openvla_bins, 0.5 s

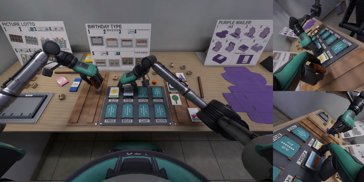R -51 -6 550, -1 57 82, -100 -1 -1, 52, tips 15 10 124, 23 77 126, 6 77 125, -10 41 59, -22 40 53. L -230 -39 509, 0 57 82, -100 0 -1, 18, tips 16 -30 124, 24 -65 125, 6 -63 125, -10 -43 55, -22 -42 50. Base. Head 0 48. Camera 494, 0 -57 -82

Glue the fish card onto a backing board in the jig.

127 135 136 128 127 126 99 128 128 128 128 128 128 128 128 128 128 128 128 128 128 128 128 128 128 128 128 128 10 128 128 128 128 128 128 128 128 128 128 128 128 128 128 128 128 128 128 128 128
